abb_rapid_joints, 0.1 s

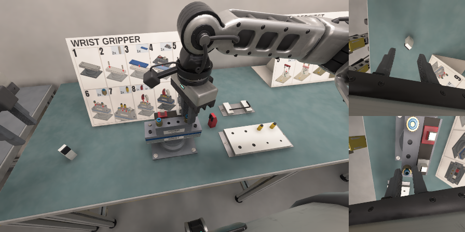R joints 89 39 -82 122 -87 96 158, 349 -111 1016, 0 0 -100, 97 26 0, 21. L joints 125 64 -121 118 -77 84 -46, 379 280 1033, 0 0 -100, 100 -9 0, 46. Torso joints 439. Base. Head -13 50. Camera 115 -18 1308, 63 -15 -76, -23 -97 0
T_ROB_R: MoveAbsJ [88.9,38.6,-82.1,121.6,-86.9,96.5,158.1], vmax, fine, tool0;
T_ROB_R: g_MoveTo 21.2;
T_ROB_L: MoveAbsJ [124.6,64.4,-120.8,117.6,-76.9,84.2,-46.3], vmax, fine, tool0;
T_ROB_L: g_MoveTo 46.0;
Set_torso [438.6];
Set_base [0.0,0.0,0.0];
Set_head [-13.2,49.7];

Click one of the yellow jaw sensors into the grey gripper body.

T_ROB_R: MoveAbsJ [90.4,40.6,-80.3,122.0,-84.4,98.1,153.4], vmax, fine, tool0;
T_ROB_L: MoveAbsJ [124.6,64.3,-120.8,117.7,-76.9,84.2,-46.2], vmax, fine, tool0;
Set_base [-0.1,0.0,0.0];
